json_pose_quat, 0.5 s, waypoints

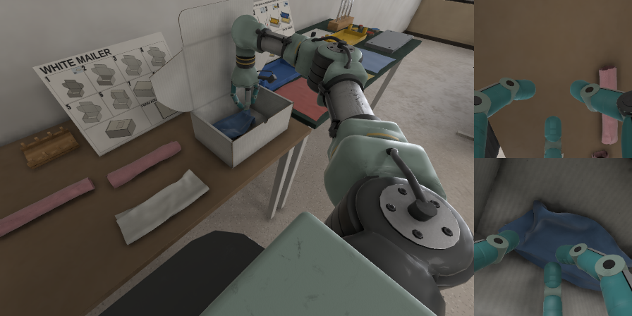R 553 -510 94, 0 0 -100, -3 100 0, 30, tips 0 -45 146, 10 6 147, -10 6 147. L 495 311 200, 17 10 -98, 92 33 20, 40, tips 0 28 147, 25 -14 146, -25 -14 147. Base. Head -42 48. Camera 85 -53 536, 49 -45 -75, -67 -74 0
{"right": {"position": [0.553, -0.510, 0.094], "rotation": [0.002, 0.016, -1.000, 0.000], "gripper": 0.030, "thumb": [0.000, -0.045, 0.146], "index": [0.010, 0.006, 0.147], "middle": [-0.010, 0.006, 0.147]}, "left": {"position": [0.495, 0.311, 0.200], "rotation": [0.040, 0.572, 0.814, 0.092], "gripper": 0.040, "thumb": [0.000, 0.028, 0.147], "index": [0.025, -0.014, 0.146], "middle": [-0.025, -0.014, 0.147]}, "base": [0.000, 0.000, 0.000], "head": [-0.731, 0.839]}

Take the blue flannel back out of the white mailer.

{"right": {"position": [0.566, -0.515, 0.019], "rotation": [-0.026, 0.013, -1.000, 0.002], "index": [0.010, 0.005, 0.146], "middle": [-0.010, 0.005, 0.146]}, "left": {"gripper": 0.041, "middle": [-0.025, -0.015, 0.146]}}
